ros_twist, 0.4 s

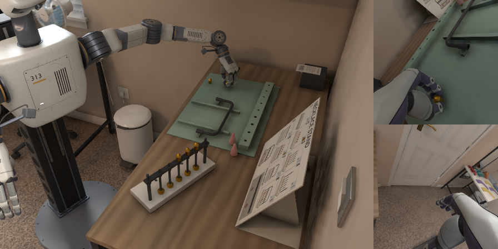R 443 -298 241, 0 0 -100, 91 -41 0, 96, tips 15 -12 123, 21 106 124, 4 106 125, -13 107 122, -28 104 102. L 314 769 24, 0 0 -100, -99 17 0, 8, tips 15 -33 125, 24 -56 125, 6 -57 126, -10 -41 61, -22 -40 55. Base. Camera 1135 -402 897, -54 57 -62, 73 68 -1

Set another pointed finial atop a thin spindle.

right_twist: {linear: {x: 0.000, y: 0.000, z: 0.000}, angular: {x: 0.00, y: 0.00, z: 0.00}}
right_gripper: {position: 0.096}
right_thumb: {thumb_x: 0.000, thumb_y: 0.000, thumb_z: 0.000}
right_index: {index_x: 0.000, index_y: 0.000, index_z: 0.000}
right_middle: {middle_x: 0.000, middle_y: 0.000, middle_z: 0.000}
right_ring: {ring_x: 0.000, ring_y: 0.000, ring_z: 0.000}
right_little: {little_x: 0.000, little_y: 0.000, little_z: 0.000}
left_twist: {linear: {x: 0.045, y: -0.113, z: 0.101}, angular: {x: 0.00, y: 0.00, z: 0.00}}
left_gripper: {position: 0.000}
left_thumb: {thumb_x: 0.000, thumb_y: 0.000, thumb_z: 0.000}
left_index: {index_x: 0.000, index_y: 0.000, index_z: 0.000}
left_middle: {middle_x: 0.000, middle_y: 0.000, middle_z: 0.000}
left_ring: {ring_x: 0.000, ring_y: 0.000, ring_z: 0.000}
left_little: {little_x: 0.000, little_y: 0.000, little_z: 0.000}
cmd_vel: {linear: {x: 0.000, y: 0.000}, angular: {z: 0.000}}
